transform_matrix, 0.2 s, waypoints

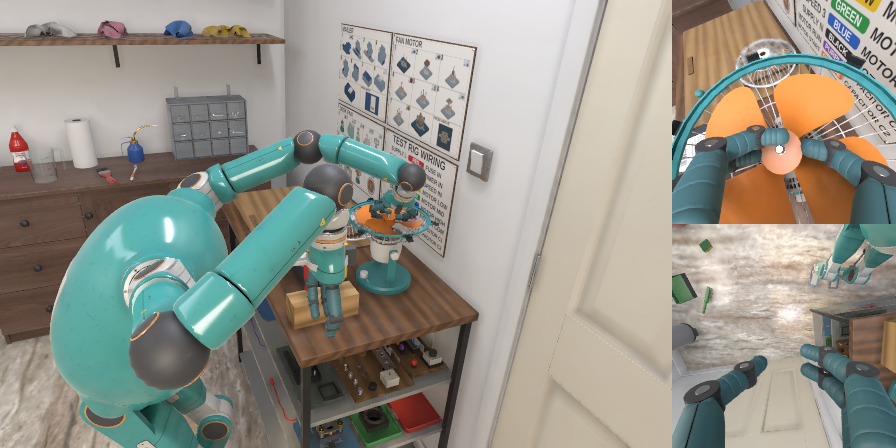R 361 -362 331, 1 0 -100, -17 99 -1, 36, tips 0 -27 145, 12 26 147, -12 26 146. L 614 255 219, -5 63 -78, 97 -14 -18, 23, tips 0 25 130, 12 -3 128, -12 -28 131. Base. Camera 287 -989 821, 12 89 -44, 99 -12 3
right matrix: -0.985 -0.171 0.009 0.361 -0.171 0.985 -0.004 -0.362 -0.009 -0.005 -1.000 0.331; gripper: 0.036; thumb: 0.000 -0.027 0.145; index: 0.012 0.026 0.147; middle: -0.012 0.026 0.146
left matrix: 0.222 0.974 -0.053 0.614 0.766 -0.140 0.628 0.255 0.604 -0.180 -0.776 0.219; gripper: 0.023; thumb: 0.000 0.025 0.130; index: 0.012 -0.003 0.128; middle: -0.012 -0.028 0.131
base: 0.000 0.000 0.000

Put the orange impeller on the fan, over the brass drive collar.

right index: 0.012 0.025 0.146
left matrix: 0.222 0.974 -0.053 0.614 0.766 -0.140 0.627 0.255 0.603 -0.180 -0.777 0.217; gripper: 0.009; thumb: 0.000 0.019 0.128; middle: -0.012 -0.020 0.129
